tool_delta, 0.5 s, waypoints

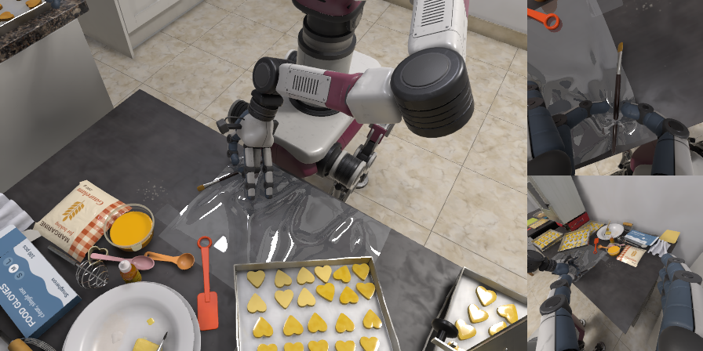R -355 434 776, 14 45 -88, -99 12 -9, 126, tips 0 -75 145, 23 74 147, 0 74 147, -23 74 147. L -58 735 553, -36 88 -31, -47 12 87, 15, tips 0 17 128, 23 -103 129, 0 -15 131, -23 -102 129. Camera 755, 0 81 59, 100 0 0

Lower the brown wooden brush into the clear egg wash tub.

R500500500500500500500 L492502516500500500501t500500501i500500500m500500500r500500500
